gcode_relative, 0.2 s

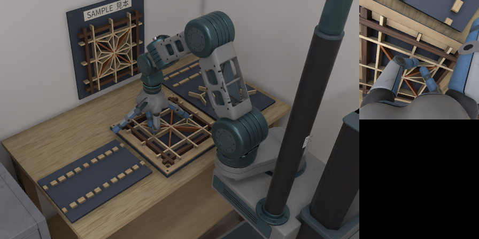R 459 194 848, 0 -1 -100, 96 -28 0, 10, tips 0 -14 158, 129 0 133, 0 15 157, -126 0 136. Base. Camera -408 785 1759, 59 -49 -64, -60 -80 5

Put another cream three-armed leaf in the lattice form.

G91 G1 X-0.1 Y0.4 Z-0.7 A0.0 B0.0 C0.0 S7.8
M100 (middle) 0.0 -1.3 -0.1
